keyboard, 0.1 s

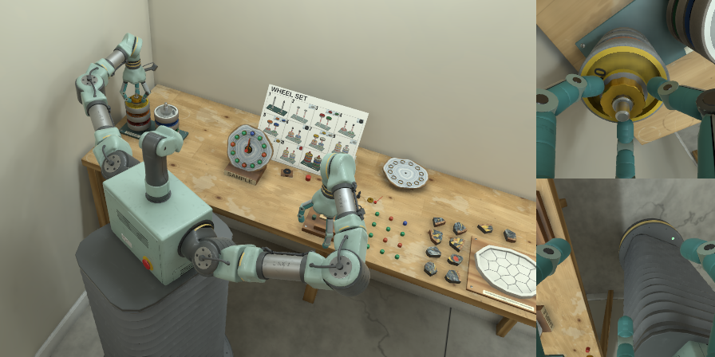R 263 1097 930, 0 100 0, -82 0 -58, 110, tips 0 -63 147, 54 31 147, -54 31 147. L -424 1238 1684, 0 100 0, 92 0 -39, 47, tips 0 31 146, 28 -15 147, -27 -16 146. Base. Camera 1409, 7 70 71, 100 -10 0

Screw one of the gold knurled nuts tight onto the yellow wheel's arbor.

L> q13
